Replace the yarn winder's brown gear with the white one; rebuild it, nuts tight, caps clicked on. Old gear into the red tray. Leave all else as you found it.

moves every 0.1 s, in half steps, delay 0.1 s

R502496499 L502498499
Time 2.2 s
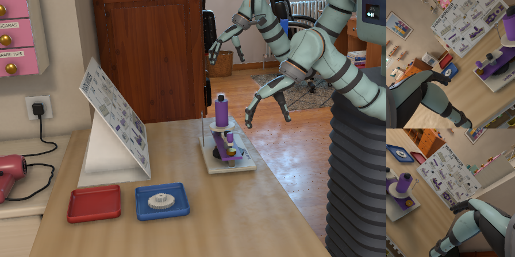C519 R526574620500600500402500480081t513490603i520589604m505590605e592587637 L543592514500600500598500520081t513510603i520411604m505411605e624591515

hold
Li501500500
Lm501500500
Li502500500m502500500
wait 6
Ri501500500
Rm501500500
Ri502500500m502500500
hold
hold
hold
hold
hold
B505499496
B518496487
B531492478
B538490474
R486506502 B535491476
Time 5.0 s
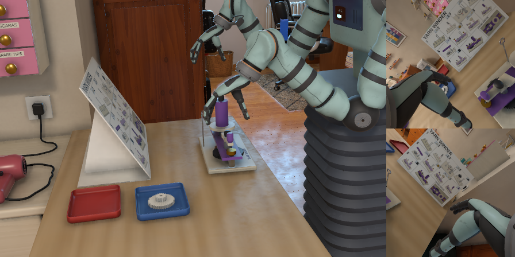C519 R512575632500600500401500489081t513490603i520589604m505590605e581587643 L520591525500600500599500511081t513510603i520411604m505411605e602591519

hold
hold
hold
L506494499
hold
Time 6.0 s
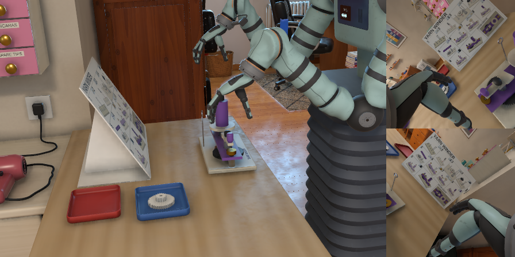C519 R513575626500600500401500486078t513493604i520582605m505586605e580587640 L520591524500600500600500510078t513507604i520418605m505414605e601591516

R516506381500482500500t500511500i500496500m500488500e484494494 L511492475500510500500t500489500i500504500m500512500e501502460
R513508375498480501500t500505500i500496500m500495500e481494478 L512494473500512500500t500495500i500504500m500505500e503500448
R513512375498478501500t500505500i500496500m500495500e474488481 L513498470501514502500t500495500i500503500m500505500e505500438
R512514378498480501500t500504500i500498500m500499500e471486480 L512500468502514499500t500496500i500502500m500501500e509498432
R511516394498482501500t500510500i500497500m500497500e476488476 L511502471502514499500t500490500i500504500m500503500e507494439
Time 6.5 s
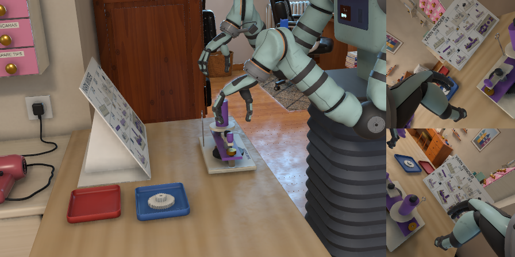C519 R516578594500600501405500469052t513506605i520571606m505572605e575585637 L523590517500600499600500499053t513494605i520429606m505428605e602591504

R509516410498486501500t500501500i500499500m500499500e472482491 L511502475500512500500t500499500i500501500m500501500e512494450
R508516435497490499500t500506499i500495499m500495499e476484500 L511504480500510500500t500493499i500504499m500505499
R507512462497492499500t500497500i501500500m500499500 L510504482500510500500t500503500i500499500m500501500
R505506482i500501500 L509506485500510500500i500499500
R502500495498498501500 L506506489500508500500
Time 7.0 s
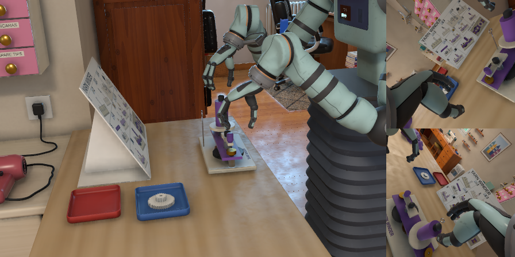C519 R518583572500600501409501458041t513513604i520567605m505568605e569582633 L525592510500600500599500488041t513486604i520433605m505432605e605590492

L505508491m500499500
L503506497500504500500
L502502499
hold
hold
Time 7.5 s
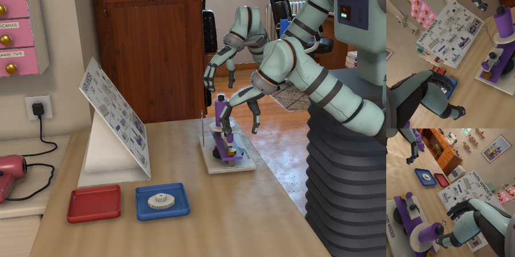C519 R518583571500600500410500457046t513510605i520569605m505569605e569582633 L526594508500600500599500483047t513490605i520431605m505431605e608590489

hold
hold
R503496503 L503496501
R503494503 L503494503
hold
L501496502
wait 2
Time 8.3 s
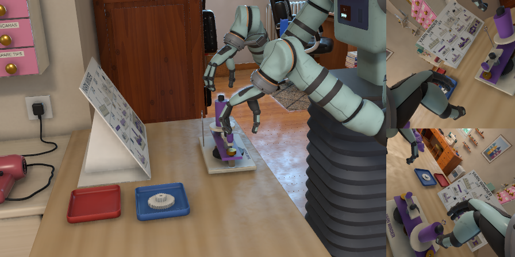C519 R518583571500600500410500457046t513510605i520569605m505569605e569582633 L526594509500600500599500483047t513490605i520431605m505431605e607590489

R501512502t500505500i500495500m500495500
R502528504
R502530504i500495500m500495500
R501526502t500504500i500495500m500495500
R501514502t500504500i500495500m500495500
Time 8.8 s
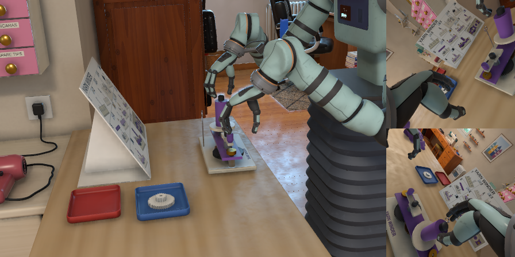C519 R518589572500600500410500457037t513514605i520564605m505564605e571583636 L526594509500600500599500483047t513490605i520431605m505431605e607590489

R503502501t500504500i500495500m500495500
Rt500504500i500495500m500495500
Rt500505500i500495500m500495500
Rt500505500i500495500m500495500
Rt500505500i500495500m500495500
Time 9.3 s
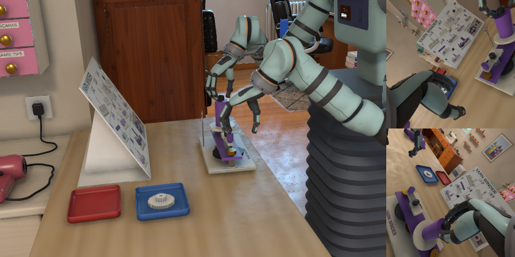C519 R518590572500600500410500457024t513520605i520557605m505556605e572583637 L526594509500600500599500483047t513490605i520431605m505431605e607590489

Rt500505500i500495500m500495500
Rt500505500i500494500m500495500
Rt500505500i500494500m500500499
Rt500505500i500499500
Rt500504499i500497499m500497499
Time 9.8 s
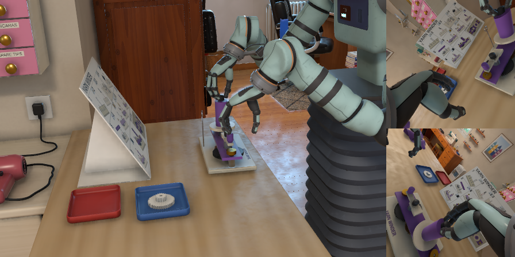C519 R517590572500600500410500457013t513526605i520551606m505553606e572583637 L526594508500600500599500483047t513490605i520431605m505431605e607590489

Rt500508497i499495498m500493498 L503496501
Rt501512495i499492497m500491497
hold
Rt501512496
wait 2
R503476501 L499498518
R503458503t501514495i498493497m499492497 L497498537501502502500
R501462513t501515495i498492497m499491497 L494500553501504502500
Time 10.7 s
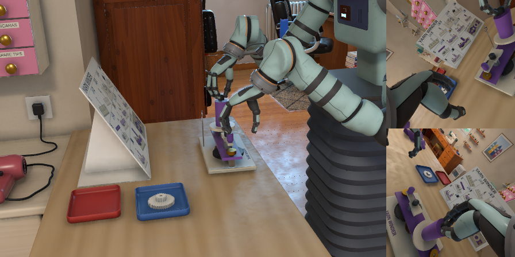C519 R517588572500600500410500457010t513527604i521550605m506551605e571583636 L525594510500600500599500483047t513490605i520431605m505431605e607590490

R498482525 L492502570500506500500e477498517
R497508546t501511497i499494499m500493498 L490506579500506500500e470494507
R497534565500502500500 L489510582500504500500e472494515
R495554575 L489510582500504500500e469492510
R495568575t500512496m500494497 L490512579501506502500e468488506
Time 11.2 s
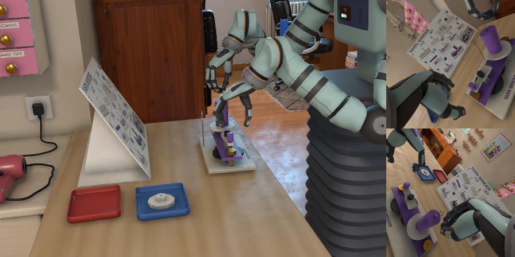C519 R517588581500600500409500458010t513527604i521549606m505551606e573583643 L523596529500600500598500479047t513490605i520431605m505431605e601590495

R495576571 L491514568503506501500e468486497
R495580566t501513496m500493497 L494514553502504499500e471488498
R496586559t501514495i498494497 L496514535
R497588550t501515495i498493497m500492496 L497512523503502501500
R498582534t501516494m499491496 L501504511
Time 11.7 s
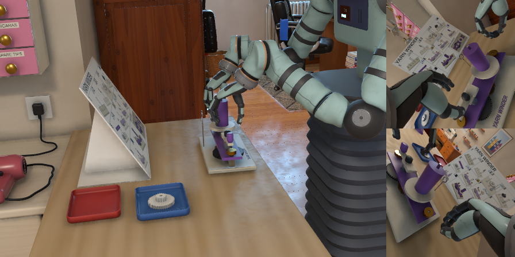C519 R515610600500600500409500458010t513527604i520549606m506551606e587584660 L520601546500600499597500475047t513490605i520431605m505431605e594587496

R500574520t501517494i498492497
R502554508 L502498499
R503534501
R504516498t501514495i499493497m500492496
Rt501511496i499495498m500494497
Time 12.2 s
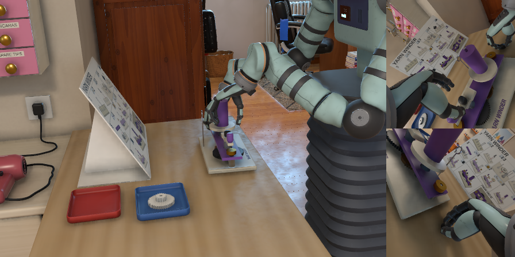C519 R514628606500600500409500458010t513527604i520549605m505551606e593585662 L520601548500600501597500474047t513490605i520431605m505431605e593587496

Rt501513496i499494498m500493497
hold
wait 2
L503498497
hold
hold
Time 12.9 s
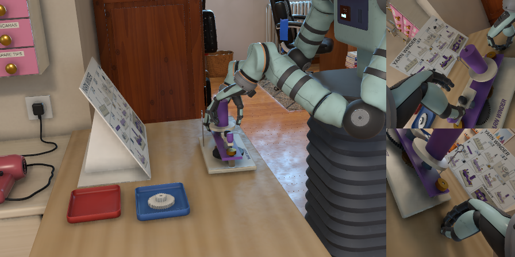C519 R514629606500600500409500458010t513527604i520549605m505551605e593585661 L520602547500600501597500474047t513490605i520431605m505431605e594587496

hold
R502500499t500507498i499497499m500497499 L501512497t500495500i500505500m500505500
Rt500499500i500499500m500499500 L501528497498500501500
Ri500501500m500501500 L501530497t500495500i500505500m500505500
Rt500499500i500502500m500502500 L502526499t500496500i500505500m500505500
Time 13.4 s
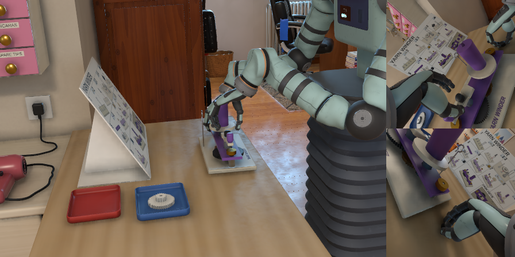C519 R514629606500600500409500458012t513525604i520549605m505551605e593585661 L520606547500600500597500474039t513487605i520435605m505435605e595587495

Rt500499500i500503500m500503500 L502516499t500496500i500505500m500505500
R500496500t500498500i500503500m500503500 Lt500496500i500505500m500505500
R500482500t500491500i500510500m500509500 Lt500496500i500505500m500505500
R502470499t500492500i500510500 Lt500495500i500505500m500505500
R502466499 Lt500495500i500505500m500505500
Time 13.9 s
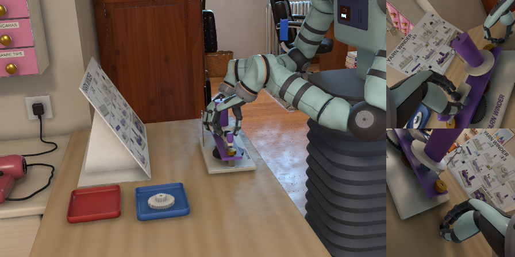C519 R514627606500600500409500458023t513521605i520556605m505557605e593585662 L520609547499600500597500474027t513481605i520442605m505442605e596588495

R502468499 Lt500495500i500505500m500505500
R502478499 Lt500495500i500505500m500505500
Lt499495500i500506500m500505500
Lt499495500i500501500m500505500
R503498501 Lt500495500m500505500
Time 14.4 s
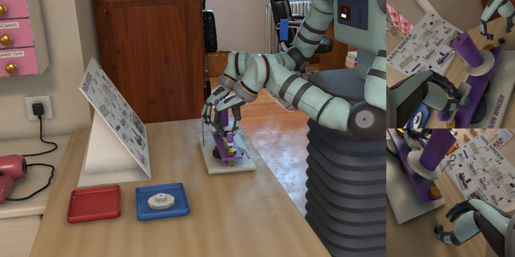C519 R514622606500600500409500458032t513517604i520562605m505562605e592584662 L520609547499600500597500474014t513475605i520447606m505449605e596588495

Lt500496499i500504499m500501499
Lt501490497i499508498m500503498
Lt501487495i499510497m500505496
Lt501488496m500506497
Lt501488496i498510497m500506498
hold
Lt502488496
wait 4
R503496497
hold
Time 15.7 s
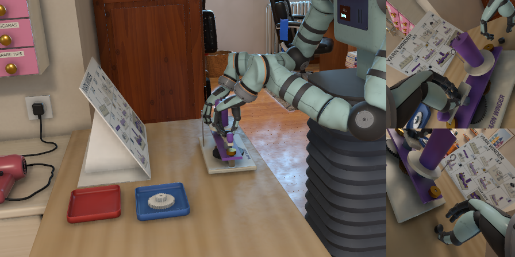C519 R514622606500600500409500458032t513516604i520562605m505562605e592584663 L520609547499600500597501474010t513472604i521449606m506451605e596588495

hold
hold
R503476492500498500500t500495500i500505500m500506500 L502480499
R503452483t500489500i500511500m500511500 L502466499
R503430472500496500500t500484500i500516500m500516500 L496466495
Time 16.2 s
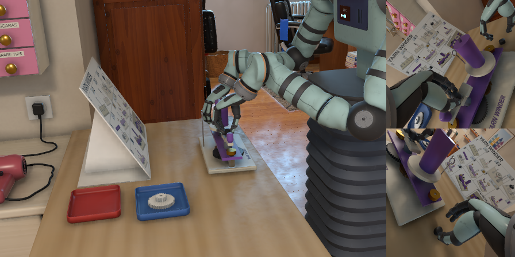C519 R514618604500600500410500457037t513515604i520564605m505564605e591584662 L519607547499600500597501475010t513472604i521449606m506451605e595588495

R506414460500494500500i500513500m500513500 L486476489
R507412448500494500500 L467490480
R506416440500496500500 L446506468
R505424429500496500500 L433518460t502487496i498510497
R508434422500494500500t500499500 L427526456t502485495i498511496m499506497
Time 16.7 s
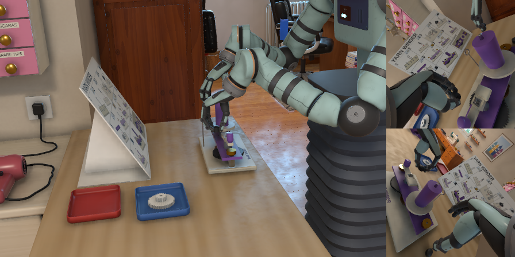C519 R516597591500600500412499453066t513500604i520579605m505579605e581583656 L510605542500600500597500474010t513472604i520449606m506451605e590584494

R510452421500494500500 L427534456t503483494m499507496
R511472427500496500500 L430542457t503482494i498512496
R509492443 L436548461
R507504464500498500500 L446552468m500506497
R504502485 L463554477
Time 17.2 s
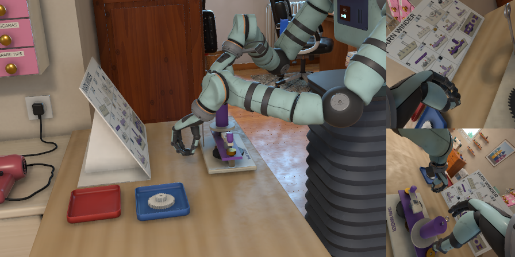C519 R517589573500600500413500450067t513499604i520579605m505579605e570582641 L490617530500600500597500474009t513472604i521450606m505452604e579577491

R503500497 L482550489
R503498501 L494538496
L499528498
L502514499
hold
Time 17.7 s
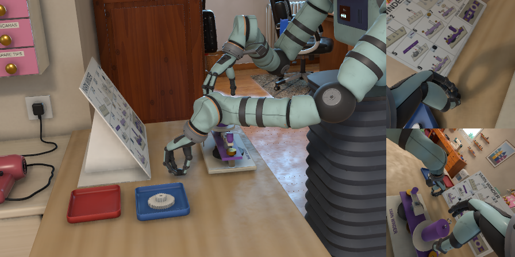C519 R517589571500600500414500450067t513499604i520579605m505579605e570582639 L486628528500600500597500474009t513472604i522450606m505452604e576575494

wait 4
L503496501
hold
hold
R503512501t500506500i500495500m500495500 L503498501t501491497i498506498m500503499
R503528503t500511500i500489500m500489500 Lt501500500i500501500m500501500
R503530503t500512500i500488500m500488500 Lt500501500i500499500m500499500
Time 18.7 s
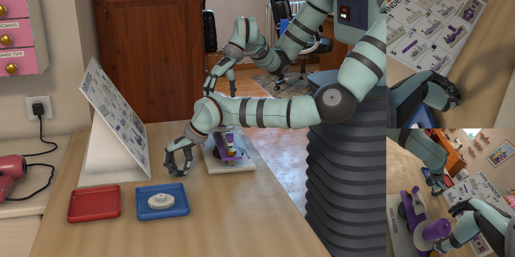C519 R518592572500600500414500450062t513502605i520576605m505577605e570582640 L486629528499600500597500474009t513472604i522449606m505451605e576575494

R503524501t500511500i500489500m500488500 Lt500501500i500498500m500498500
R502514499t500511500i500488500m500488500 Lt500501500i500498500m500497500
Rt500510500i500489500m500488500 L503494501t500502500i500497500m500497500
Rt500510500i500494500m500494500 L503482501t500508500i500491499m500491500
Rt500499500i499499499m500499499 L502470499i499492499m500491500
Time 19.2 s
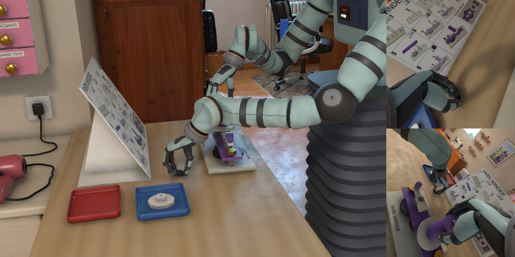C519 R517597572500600500414500450031t513517605i521561606m505561606e573583641 L486628528499600500597501474016t513475605i522446606m505448605e576575494

Rt501506499i499497499m500497498 L502464499
Rt501512497i499493498m500493497 L503466501t500502500i499498500
Rt501515496i499491498m500491497 L503480501i499500500
Rt501517496i499489498m500489497 L503492501
Ri499489498m500489497
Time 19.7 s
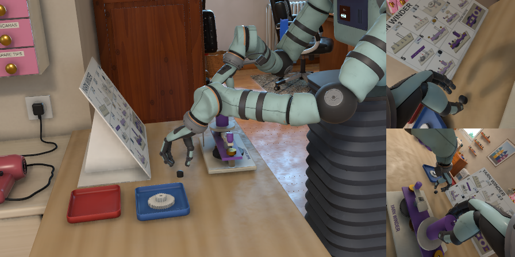C519 R518597572500600500414500450029t513518604i520560605m505561605e573583641 L486622528499600500597501474030t513482605i521439605m505440605e576575492

Rm500489497
hold
hold
R503474503 L506486504500498500500t500505500i500495500m500495500
R503452503 L512476508500496500500t500511500i500490500m500489500
R503438501 L520466511500494500500t500511500i500489500m500489500
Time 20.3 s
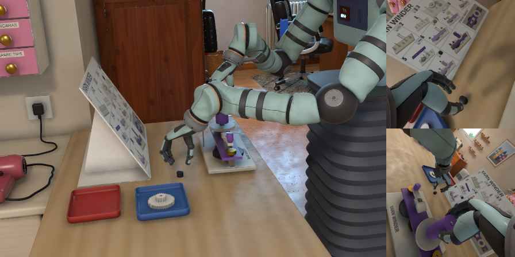C519 R517593572500600500414500450029t513518604i521559606m505560606e572583641 L487620528500600500597500476034t513484605i520437605m506438605e577575492

R503428501 L526458514500490500500i500493500
R503424501 L533454520500488500500
R503428501 L539452522499488498500
R501438502 L544456524499486498500e516512510
R494452505 L545458526500486500500
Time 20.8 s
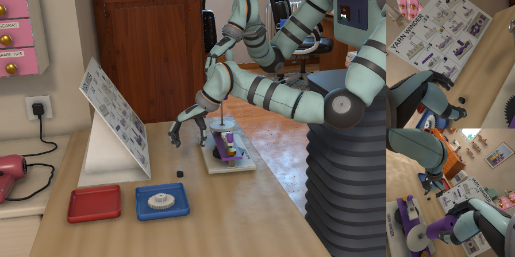C519 R518575572500600500414499450029t513518605i521559606m505560606e565579635 L495609533500600500599500486052t513493605i520428605m506428605e581579493

R479474512 L548464528500488500500e516514515
R463498521 L551468529499488498500e510510507
R445524529 L554474530499486498500e509508505
R434544534500500500500 L554480530499486498500e509506505
R433558537 L551486529499488498500e511508510
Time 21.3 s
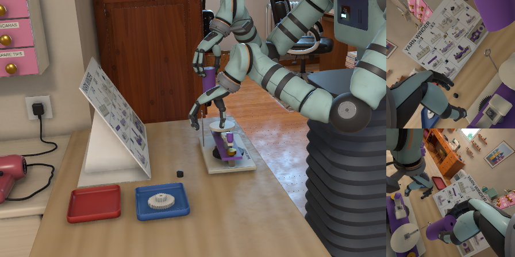C519 R507575577500600500414500450029t513518605i521559606m505560605e560575636 L509601541499600500600501499052t513493605i520428605m506428605e586582496

R437568535 L547494527501490497500e512510512
R443576530 L539502522501492497500e508506503
R448580526 L530506517500494500500e508504503
R456584524 L520510511500494500500e510506507
R467588519 L513512505e507504506
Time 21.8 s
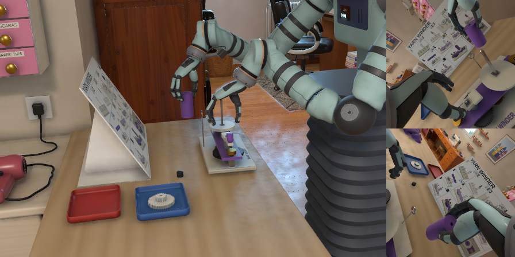C519 R490595586501600500414501450029t513518605i521559606m505560605e563576642 L519601547500600500600500507052t513493605i520428605m506428605e589585497

R479584512 L508508503e503502501
R490572507
R499554503 L502498499500498500500
R502532499
R504514498t500517495 L502496499500500500500
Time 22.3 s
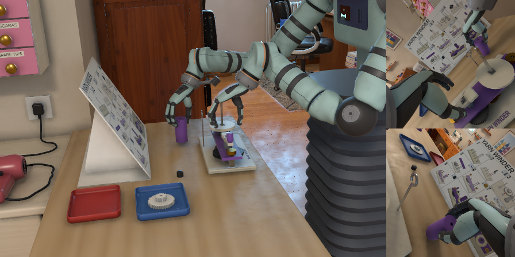C519 R486615588501600500414500450029t513518605i521559606m505560605e566578642 L520603548500600500600500509052t513493605i520428605m506428605e590586498

hold
hold
L502498499
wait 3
L501498497
hold
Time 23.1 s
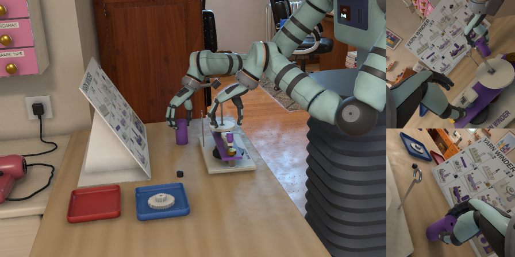C519 R486616588500600500414500450029t513517604i521558605m505559605e566579641 L520603547500600500600500509052t513493605i520428605m506428605e590586498

hold
hold
R502498499t500509498i499496499m500495499 L502516499t500495500i500505500m500505501
R502500499t501500500i500499500m500499500 L502536499t500489500i500511500m500511501
Rt500499500i500501500m500501500 L501540497t500489500i500512500m500512500
Rt500499500i500502500m500502500 L502534499t500489500i500512500m500513500
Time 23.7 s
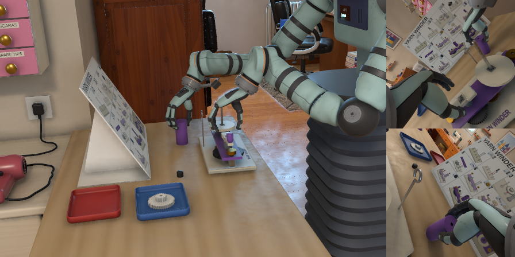C519 R486616588500600500414500450030t513516604i521558605m505560606e566579641 L520607547500600500600500509045t513490605i520432606m506432606e591586497

Rt500499500i500503500m500503500 L502518499t500489500i500513500m500513500
R501496502t500498500i500503500m500503500 L502504499t500489500i500511500m500511500
R501482502t500492500i500510500m500508500 Lt499490499i500507499m500506499
R502468499m500508500 Lt500497499i499503499
R502464499t500495500i499507500 Lt501491497i498506498m499506497
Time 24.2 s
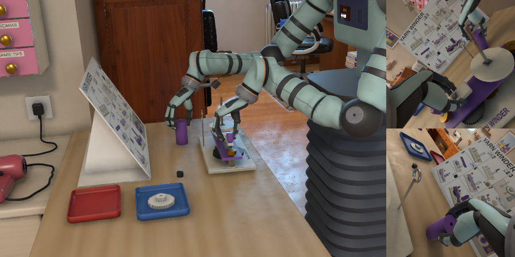C519 R486615588500600500414500450038t513513604i521563606m505564606e566578642 L519612547500600500600500509018t513477606i521447606m506447607e592586495

R502466499 Lt502484495i498509497m499509496
R503478501 Lt502482494i498510497m499510496
Lt502482494i499512496m499511495
hold
Lt501488497i499509498m500509497
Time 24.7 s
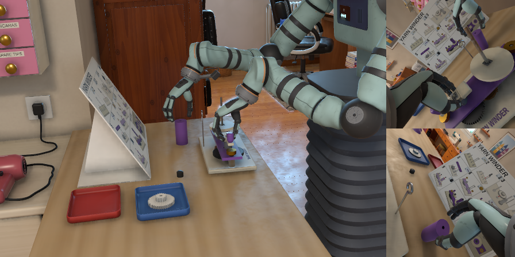C519 R486609588500600500414500450050t513508604i520570606m505570606e565577642 L519612547500600500600500509017t513476605i520447606m505447606e592586495

Lt501487496i498509497
Lt501484495i498510497m500510496
Lt502482494
Li498511496m499511495
R502494499500498500500t500498500i500503500m500503500 L504494500
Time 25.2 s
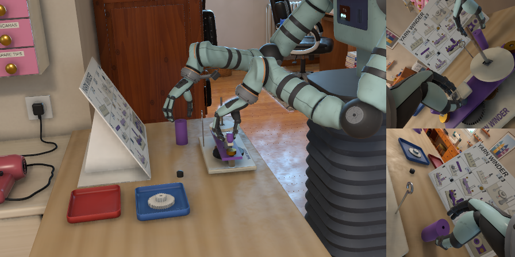C519 R486609588500600500414500450050t513508604i520570606m505570606e565577642 L519612547500600500600500509017t513477605i520448606m506447606e592586495

R504478498497492499500t500492500i500508500m500508500 L504478500
R508458498495484498500t500487500i500514500m500513500 L504462498e490496507
R518442492494474496500t500484499i500515499m500517500 L504454498e488494508
R530432484493468494500t500488499i500511499 L500454496t501484495i499509497m500509496e487496510
R546438477493466494500i500506499 L495466485t501487496i499508498m500507497e489496501
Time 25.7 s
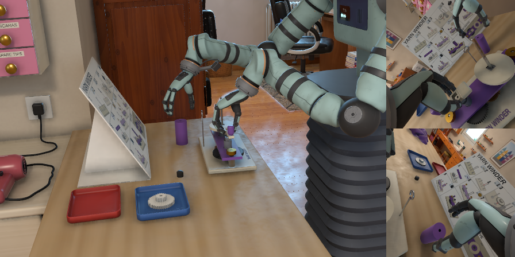C519 R488602587502600497420500440074t513496604i520583606m505582606e563575645 L520606547500600500600500509017t513477605i520448606m505448606e591586496

R558454469494464492500m500502499 L491480471e493494485
R567472463494464492500 L485494452t501486496i499507498e498490466
R572490460494464492500 L479510435e502486451
R570510461493464490500 L477524427e507486444
R567528463495464489500 L477534425e509484443
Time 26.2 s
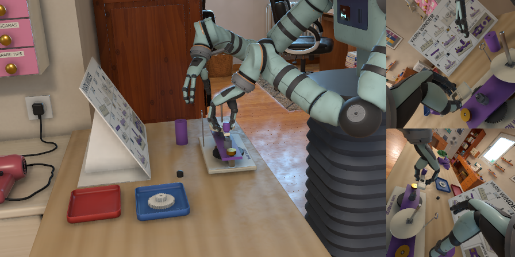C519 R504592579509599493445500417081t513490603i520589604m505589605e562574647 L516603537500600500600500509017t513478605i520448606m506448606e590584490

R554542469496466491500 L477544427
R538548478496470491500 L479548430t501484496i499507498
R524542489497478493500 L481552440t501483495i498508497m499508497
R511532495498484496500 L484556450t502481494i498509497m499509496
R504516498 L491554467t502480494m499510496
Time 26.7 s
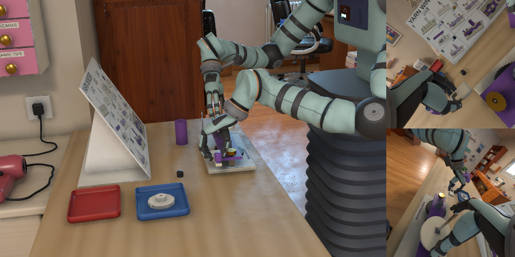C519 R516603572519598494471500404081t513490603i520589604m505589605e566577644 L509616517501600500600499509017t513477605i520448606m506448606e593580477

R503502501499498498500 L496548482
L500536496i499510497
L503524501
L503510501t502484495i499509497m500508496
Lt501486496i499507497m500507497
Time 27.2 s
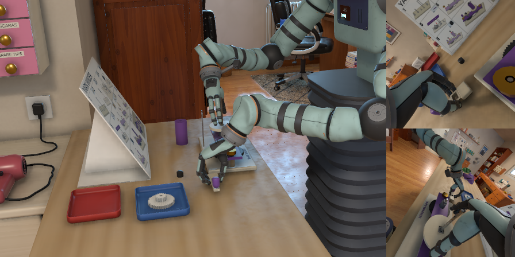C519 R517606572521598494474500403081t513490603i520589604m505589605e566578643 L507628512500600500600500509017t513477605i520448606m505448606e595580476

L503498501
Li499507498
hold
hold
L501496502
